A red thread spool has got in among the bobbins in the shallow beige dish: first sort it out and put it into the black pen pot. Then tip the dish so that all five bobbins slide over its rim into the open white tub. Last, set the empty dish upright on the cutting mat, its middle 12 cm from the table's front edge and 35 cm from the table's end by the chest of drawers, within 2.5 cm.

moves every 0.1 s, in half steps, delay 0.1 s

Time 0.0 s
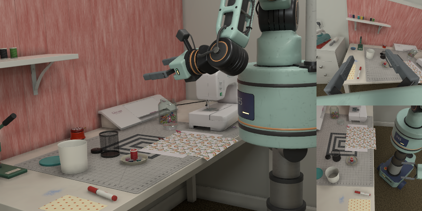C511 R494533541427515567559466573080e566443541

hold
R500502500
R500512500e500512500
R500526500e500526500
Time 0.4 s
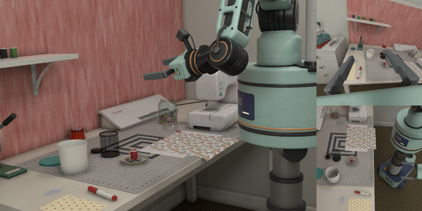C511 R494533541427515567559466573080e566443541

R501540502e500542500
R501554502e499552498
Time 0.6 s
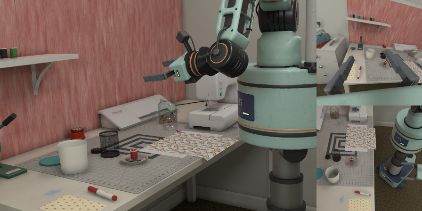C511 R494534541427515567559466573080e566445541

R501562502e499560496
R500562500e498560497
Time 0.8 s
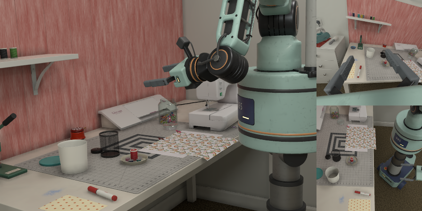C511 R494539541427515567559466573080e566449540

R500556500e499556498
R500552500e500554500
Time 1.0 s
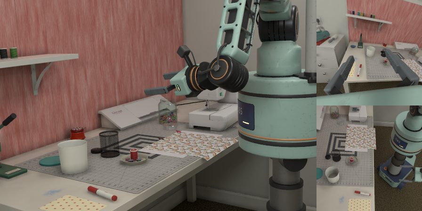C511 R494544541427515567559466573080e566454540

R500552500e500554500
R500554500e500556500
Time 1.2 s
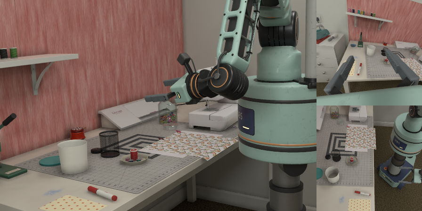C511 R494549541427515567559466573080e566458540

R500554500e500556500
R501554502e500554500
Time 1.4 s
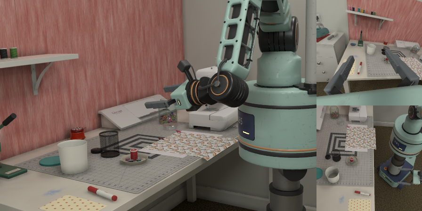C511 R494552541427515567559466573080e566463540

R501550502e501552502
R500554500e500554500
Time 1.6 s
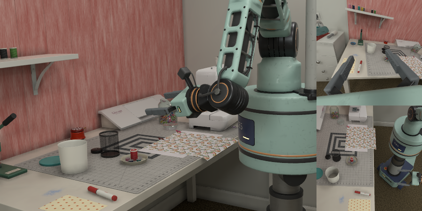C511 R494558541427515567559466573080e566468540

R500552500e501554502
R500556500e500556500
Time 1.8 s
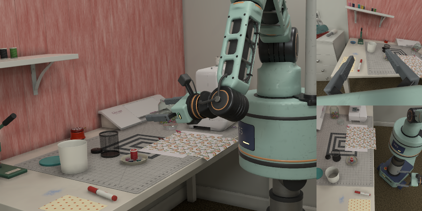C511 R494562541427515567559466573080e566472540

R500554500e500554500
R501550502e500552500
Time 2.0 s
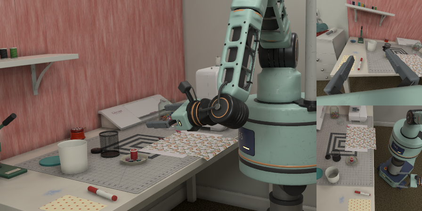C511 R494567541427515567559466573080e566477540

R501540502e501544504
R501528502e502532506
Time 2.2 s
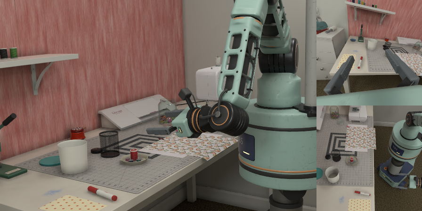C511 R494571541427515567559466573080e566481540

hold
hold
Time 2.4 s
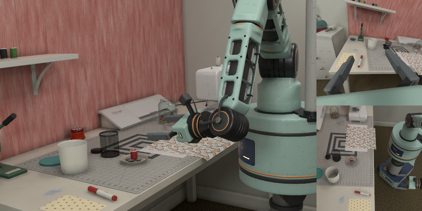C511 R494574541427515567559466573080e566484540

hold
hold
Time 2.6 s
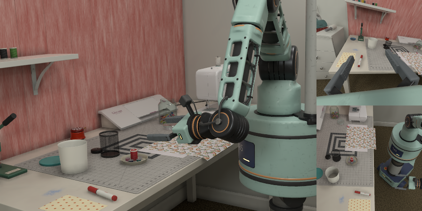C511 R494575541427515567559466573080e566485541

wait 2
R499504511497500500470
R497510525496500498500
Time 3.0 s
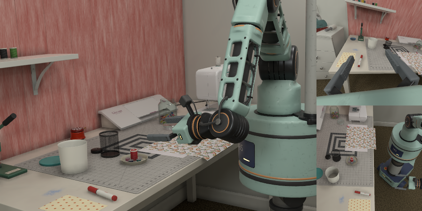C511 R494575541427515567559466573080e566485541

R492518555490502497500
R487528581488502497500
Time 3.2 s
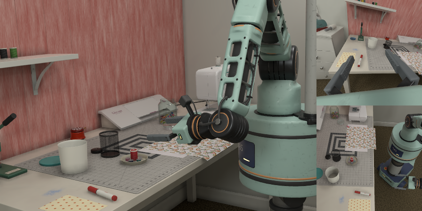C511 R494575542427516567559466573077e566484541

R483534606484504495500
R482540620481504495500
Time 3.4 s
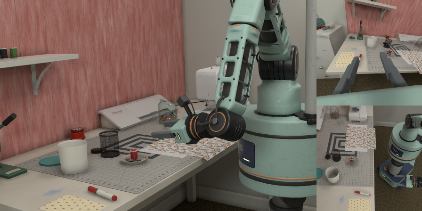C511 R493577548428519566560468574050e565483543

R483540629480504493500
R483542632477504493500
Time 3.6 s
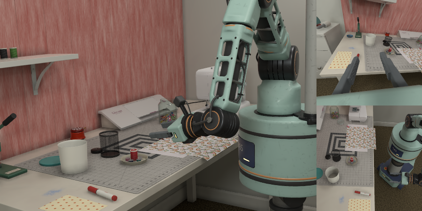C511 R492580555428522566560470574050e562481546

R484540633477504493500
R484540633477506493500
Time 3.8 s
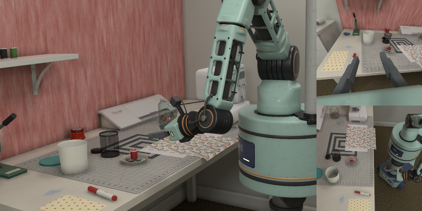C511 R490584568430528565560474576050e559479549

R486540632478506491500
R486538632478506491500
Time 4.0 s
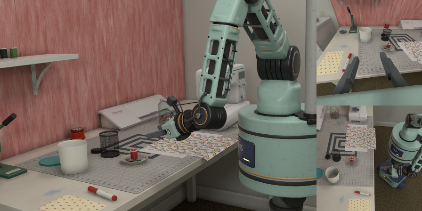C511 R488588580431534564560478577050e556477553

R485540631478504491500
R483540632478504494500
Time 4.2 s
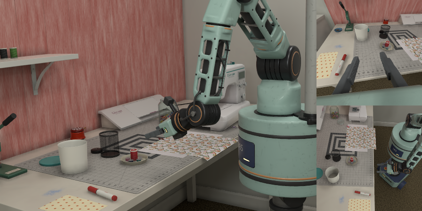C511 R487591590433539563561482577050e552476557

R482542630478504494500
R482544630478504494500
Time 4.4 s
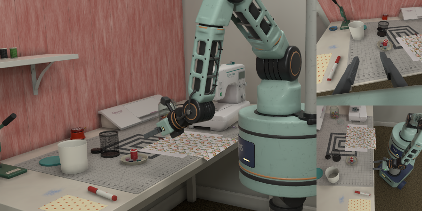C511 R485594601435545561562485577050e548476562

R479546627478504491500
R477548627478504491500
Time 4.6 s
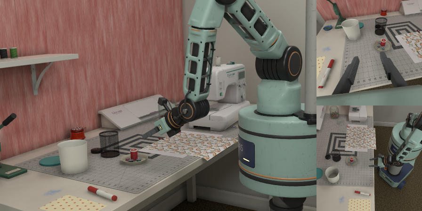C511 R484598612436549559563489577050e542476567

R471552623480504493500
R469554620478504494500
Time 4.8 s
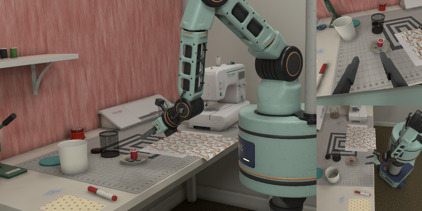C511 R482602623438554557563492577050e536477574

R465556608481502495500
R465552595484502495500
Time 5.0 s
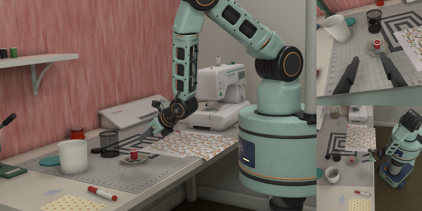C511 R479606633440559554564496576050e529479582

R469542572
R477530548
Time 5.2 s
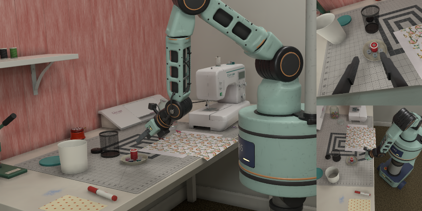C511 R476611641441562551565499576050e524482591

R487516525
hold
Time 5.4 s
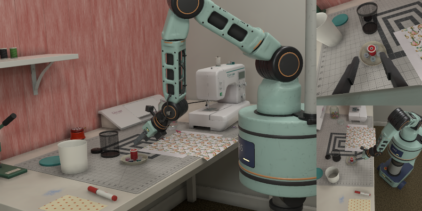C511 R474614646442564550565500576050e521484596

hold
hold
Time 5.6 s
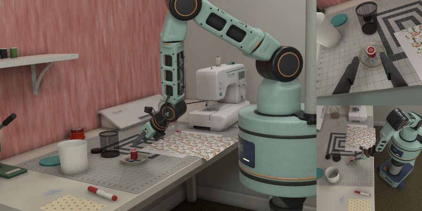C511 R473615648442564550565500576050e520485597

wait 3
R496508505
R491520512
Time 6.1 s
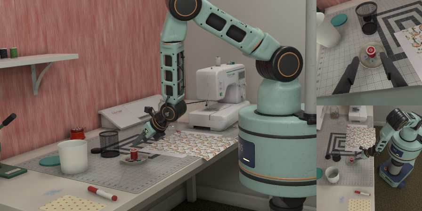C511 R473615648441564550565500576050e520485597

R481540522
R474554528
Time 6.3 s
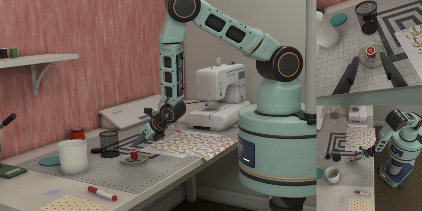C511 R472617649442564550565500576050e519486598

R469556532e463560521
R467550533e469552522
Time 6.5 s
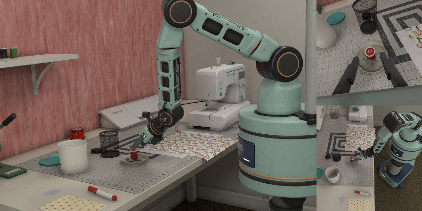C511 R470622651442564550565500576050e516490600

R471536528e478540517
R477526523e483528518
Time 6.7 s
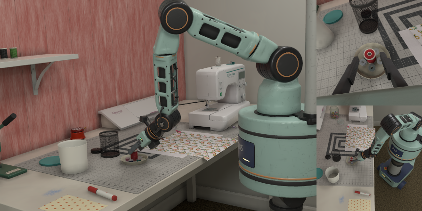C511 R467626654442564550565500576050e513495601

R487516513e490516510
Re495506506
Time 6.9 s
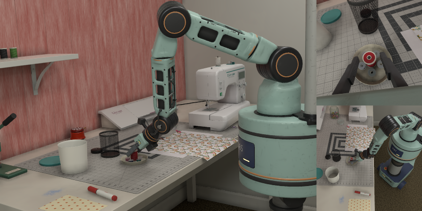C511 R465628656442564550565500576050e511498603

hold
R500500500499500498460
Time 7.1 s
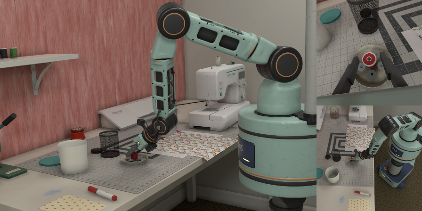C511 R465629656442564550565500576050e511499603

R500500500499500498460
R500498500500500500460
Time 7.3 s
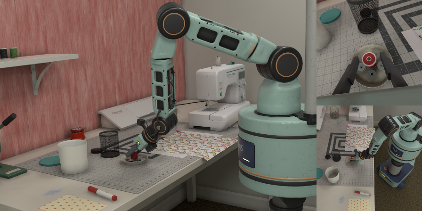C511 R465629656442564550565500576050e511499604

R500498500500500500460
R500498500500500500471
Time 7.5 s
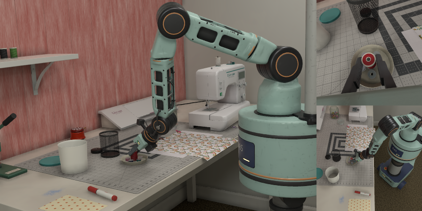C511 R465629656442564550565500576028e511499604

hold
hold
hold
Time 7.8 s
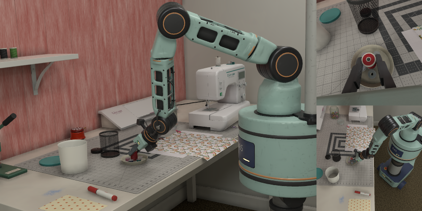C511 R465629656442564550565500576028e511499604

R500486500
R500470500
R493442508495500496500
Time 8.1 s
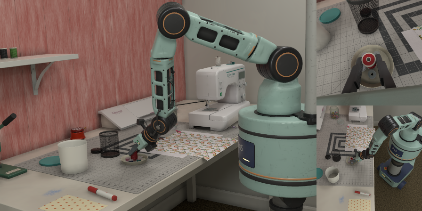C511 R465628656442564550565500576028e511498604

R485422517489500489500
R472412532480500477500
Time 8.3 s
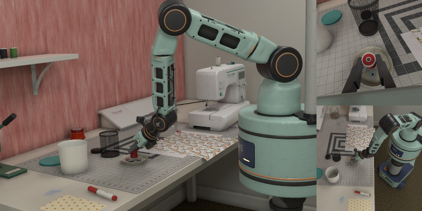C511 R464625656442565550565500576028e513495604

R460414543474500470500e557404567
R446424554469500463500e544428564
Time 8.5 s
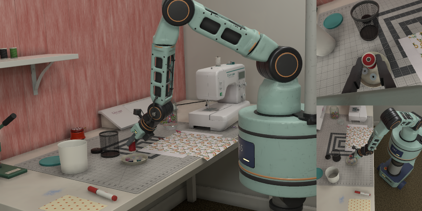C511 R463618658445569547565500576028e517486608

R437432559466500463500e522466536
R431442561466500463500e495506506
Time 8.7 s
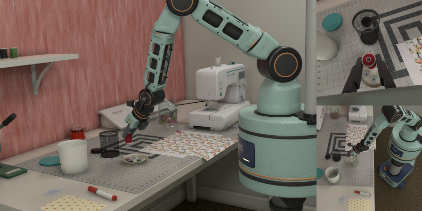C511 R460613661451576543565500576028e521479613

R427454559465498464500e471540502
R428470563468498464500e455566520
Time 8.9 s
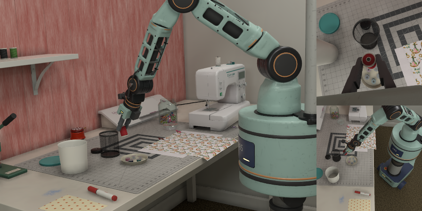C511 R453606668462586533566500575028e522478615

R436484567472500466500e448578548
R450498553476500473500
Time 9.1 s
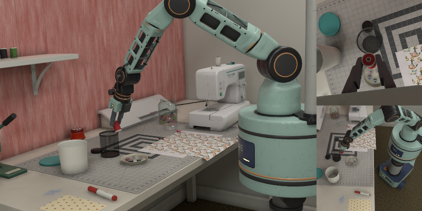C511 R448603671469591526565500576028e518483615

R465506537485500481500
R485508519491500489500
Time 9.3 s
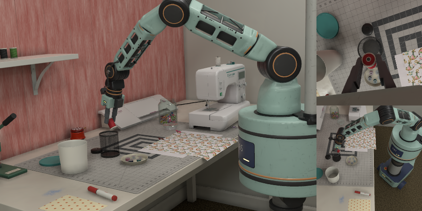C511 R442602677478596519565500576028e514490620

hold
R498500501
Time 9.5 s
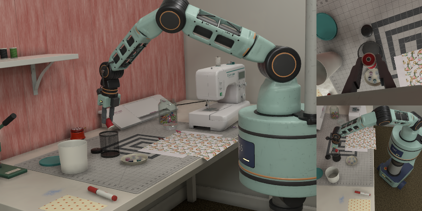C511 R439603680484598514565500576028e512494623

hold
hold
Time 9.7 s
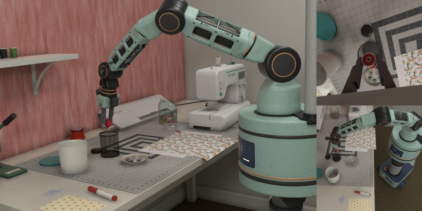C511 R439603681484598514565500576028e512494623

R500500500
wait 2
R503510500
R503524500
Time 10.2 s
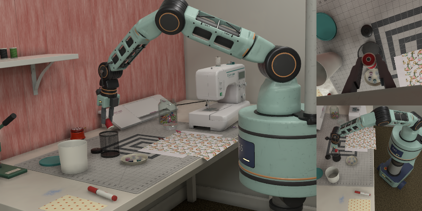C511 R439603681484598514565500576028e512494623

R503550500
R501572502
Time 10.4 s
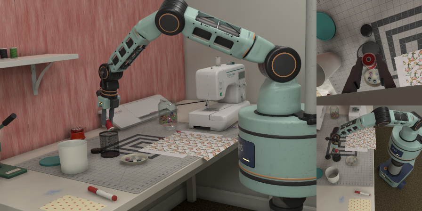C511 R439606681484598514565500576028e511495623

R500588503
R498594504
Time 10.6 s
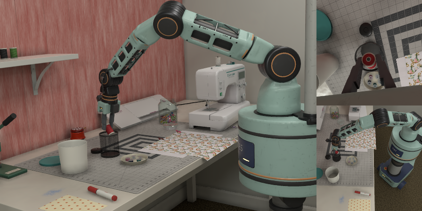C511 R439610681485598514565500576028e510498624

R498586501
R497574502
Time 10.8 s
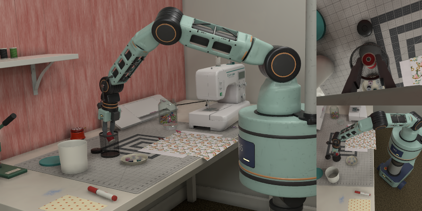C511 R439620681485598514565500576028e508503625

R497556502
R497538502
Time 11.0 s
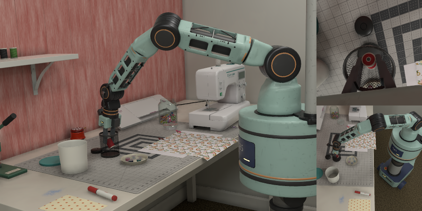C511 R439626681485598514565500576028e507508626

R498522501
hold
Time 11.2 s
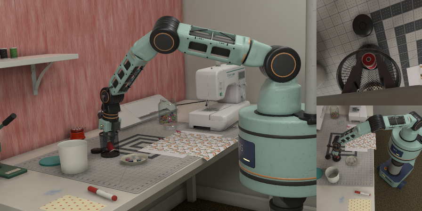C511 R439629682484598514565500576028e506511627

R500502500
hold
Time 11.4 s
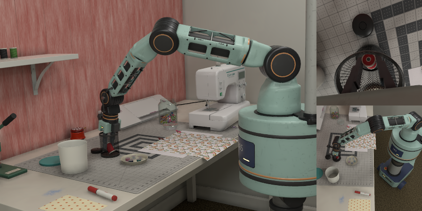C511 R439630682484598514565500576028e505512627

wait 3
R502498499
hold
hold
R502498499
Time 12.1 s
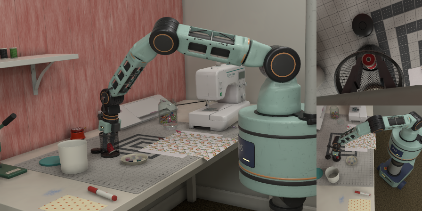C511 R439630681484598514565500576028e505512627

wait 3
R501498502500500500510
R501498502500500500506
hold
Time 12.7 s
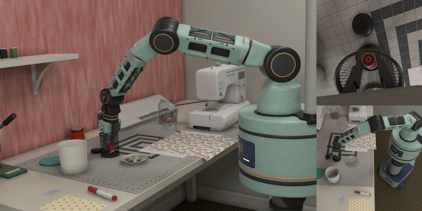C511 R439630681484598514565500576028e505511627

hold
hold
